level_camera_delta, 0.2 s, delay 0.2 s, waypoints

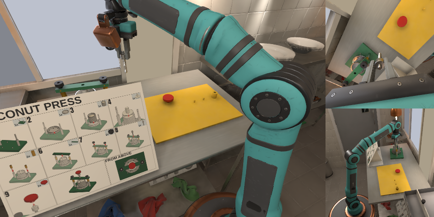R -149 263 637, 1 100 0, 95 0 -32, 25. Base. Camera 533, 1 64 77, 100 -1 0

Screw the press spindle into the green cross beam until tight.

R389500477500434501491 B500500500
